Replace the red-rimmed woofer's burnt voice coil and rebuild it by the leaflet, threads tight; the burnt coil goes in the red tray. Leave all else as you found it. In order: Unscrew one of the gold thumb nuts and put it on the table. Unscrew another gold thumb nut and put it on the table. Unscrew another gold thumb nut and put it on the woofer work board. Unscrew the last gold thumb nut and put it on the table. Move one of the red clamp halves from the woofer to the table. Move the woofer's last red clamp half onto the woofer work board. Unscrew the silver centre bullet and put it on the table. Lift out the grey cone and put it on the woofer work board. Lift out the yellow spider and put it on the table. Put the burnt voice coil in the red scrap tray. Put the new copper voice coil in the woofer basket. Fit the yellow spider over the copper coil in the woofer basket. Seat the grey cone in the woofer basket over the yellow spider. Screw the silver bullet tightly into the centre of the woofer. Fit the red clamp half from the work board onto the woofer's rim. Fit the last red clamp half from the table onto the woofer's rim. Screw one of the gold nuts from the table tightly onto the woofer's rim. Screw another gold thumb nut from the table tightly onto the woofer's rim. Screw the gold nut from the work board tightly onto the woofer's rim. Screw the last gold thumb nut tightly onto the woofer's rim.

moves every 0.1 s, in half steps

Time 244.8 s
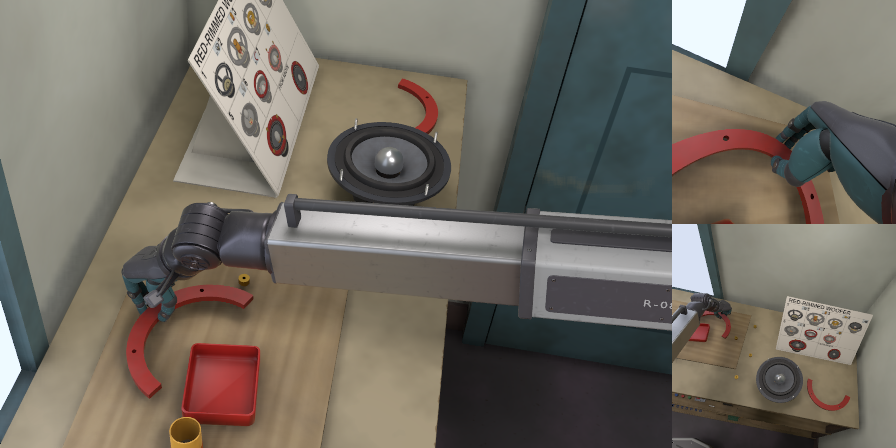C544 R451752462507600498418507557017t515532621i523564623m506564622r492528565l483531557e497695444

R501518503
R501518503t501513495i500493498m500493497
Rt500504498i500498499m500498499r500500499l500500501
Rt500499500i500501500m500501500r501500500l501500500
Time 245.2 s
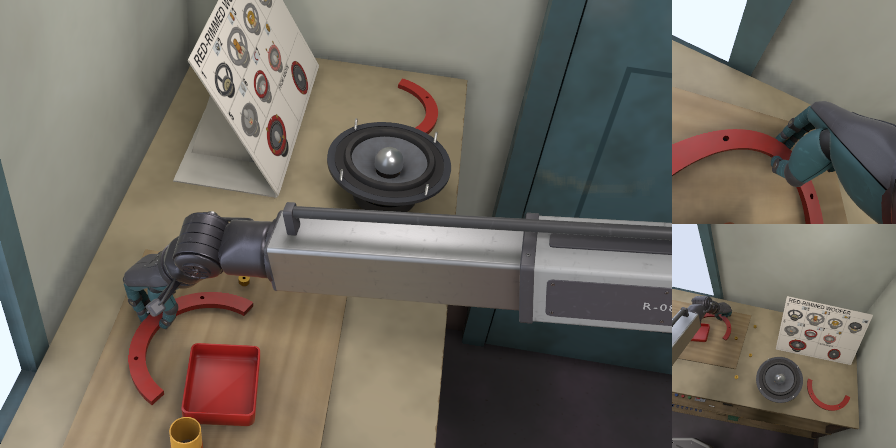C544 R451756462507600498418507557018t515531621i523564623m506564622r492528565l483531557e497698444

Rr499500500l501500500
Ri500501500m500501500r499500500l501500500
R499500502t500499500i500501500m500501500r499500500l499500500
Rt500498500i500503500m500503500l500500501
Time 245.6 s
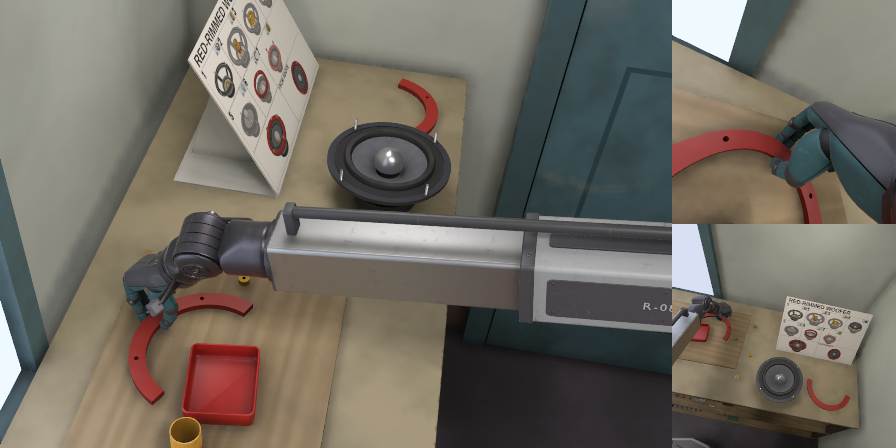C544 R451755462507600498418507557022t514529622i523566623m506566622r492528565l483531556e497698444

Rt500496500i500504500m500504500l500500501
Rt500497500m500502500l501500500
Ri499504500r500500499
hold
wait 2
